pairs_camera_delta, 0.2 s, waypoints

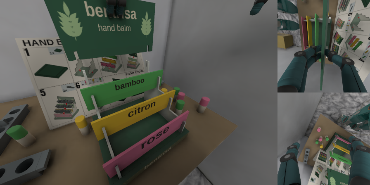R 267 -180 180, -1 83 55, -46 49 -74, 126, tips 0 -75 146, 12 74 147, -12 74 147. L -59 -194 215, 5 88 47, -52 -38 77, 0, tips 0 9 144, 12 -8 146, -12 -8 146. Base. Head -30 33. Camera 292, 0 -84 -55

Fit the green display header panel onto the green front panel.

R: position x=+0 y=-1 z=-1 | L: position x=+2 y=+8 z=+9 rotation rx=+0.3 ry=+0.0 rz=-0.1 thumb thumb_x=+0 thumb_y=-22 thumb_z=-13 index index_x=+0 index_y=+18 index_z=-9 middle middle_x=+0 middle_y=+18 middle_z=-9 | base forward=+0 left=+0 turn_left=+0.0 | head pan=+0.7 tilt=+0.0
